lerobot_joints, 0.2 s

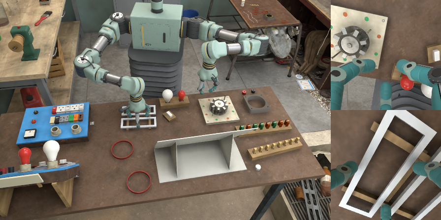R joints 83 20 -93 98 -129 103 36, 478 -45 838, 0 0 -100, -98 -18 0, 88, tips 0 -53 146, 44 26 146, -45 26 146. L joints 103 61 -87 123 -119 123 -13, 388 293 1005, -2 0 -100, 83 -55 -2, 36, tips 0 26 147, 23 -13 147, -23 -13 147. Torso joints 322. Base. Camera 1386 199 1903, -68 -7 -73, -11 99 1
{"right_j1.pos": 83.2, "right_j2.pos": 19.8, "right_j3.pos": -93.4, "right_j4.pos": 98.1, "right_j5.pos": -129.3, "right_j6.pos": 102.8, "right_j7.pos": 36.5, "right_grip.pos": 62, "right_thumb_x.pos": 0.0, "right_thumb_y.pos": -52.9, "right_thumb_z.pos": 146.4, "right_index_x.pos": 44.5, "right_index_y.pos": 25.8, "right_index_z.pos": 146.3, "right_middle_x.pos": -44.6, "right_middle_y.pos": 25.7, "right_middle_z.pos": 146.2, "left_j1.pos": 103.3, "left_j2.pos": 61.0, "left_j3.pos": -87.1, "left_j4.pos": 122.8, "left_j5.pos": -118.6, "left_j6.pos": 123.5, "left_j7.pos": -13.3, "left_grip.pos": 26, "left_thumb_x.pos": 0.0, "left_thumb_y.pos": 26.3, "left_thumb_z.pos": 146.8, "left_index_x.pos": 22.7, "left_index_y.pos": -12.9, "left_index_z.pos": 146.9, "left_middle_x.pos": -22.5, "left_middle_y.pos": -12.9, "left_middle_z.pos": 147.1, "t1.pos": 322.3, "forward.pos": 0.0, "left.pos": 0.0, "turn_left.pos": 0.0}

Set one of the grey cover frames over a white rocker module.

{"right_j1.pos": 81.9, "right_j2.pos": 19.7, "right_j3.pos": -93.9, "right_j4.pos": 97.7, "right_j5.pos": -130.2, "right_j6.pos": 101.6, "right_j7.pos": 36.7, "right_grip.pos": 65, "right_thumb_x.pos": 0.0, "right_thumb_y.pos": -54.1, "right_thumb_z.pos": 146.4, "right_index_x.pos": 46.6, "right_index_y.pos": 27.2, "right_index_z.pos": 146.2, "right_middle_x.pos": -46.5, "right_middle_y.pos": 26.6, "right_middle_z.pos": 145.8, "left_j1.pos": 103.3, "left_j2.pos": 61.0, "left_j3.pos": -87.1, "left_j4.pos": 122.8, "left_j5.pos": -118.6, "left_j6.pos": 123.5, "left_j7.pos": -13.3, "left_grip.pos": 25, "left_thumb_x.pos": 0.0, "left_thumb_y.pos": 26.8, "left_thumb_z.pos": 147.2, "left_index_x.pos": 23.3, "left_index_y.pos": -12.9, "left_index_z.pos": 147.2, "left_middle_x.pos": -22.5, "left_middle_y.pos": -12.7, "left_middle_z.pos": 147.1, "t1.pos": 322.3, "forward.pos": 0.0, "left.pos": -0.1, "turn_left.pos": 0.0}
